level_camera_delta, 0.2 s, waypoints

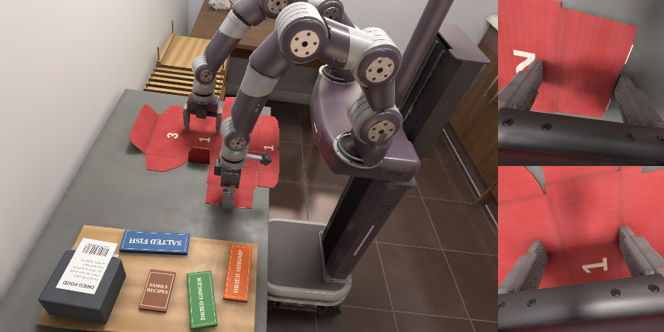R -74 741 897, 0 100 0, 100 0 -5, 94. L 29 742 631, 1 100 4, -6 4 -100, 94. Base. Camera 1636, 8 71 70, 99 -11 0

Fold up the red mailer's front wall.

R504514500500500499501 L500502508500500500499 B500500500
